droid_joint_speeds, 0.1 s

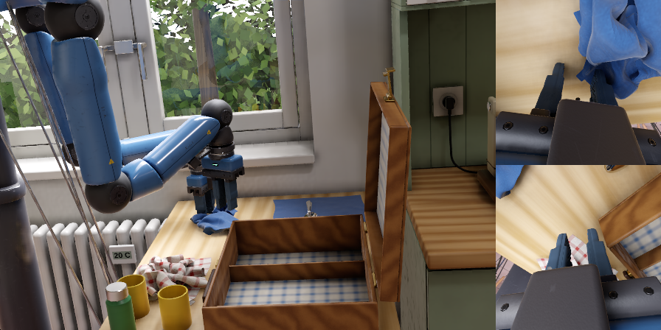R joints -13 -4 119 0 -115 -14, 385 -146 128, 0 0 -100, 45 -89 0, 24. L joints -15 1 93 0 -94 -38, 429 120 14, 0 0 -100, -80 -60 1, 36. Torso joints 770. Base. Camera -185 -1514 659, 41 87 -28, 89 -45 -10

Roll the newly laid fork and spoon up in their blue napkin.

[0.00, 0.00, 0.00, 0.00, 0.00, 0.00, 0.75, 0.01, 0.00, -0.01, 0.01, 0.01, -0.01, 0.65, 0.000, 0.000, 0.000, 0.00]
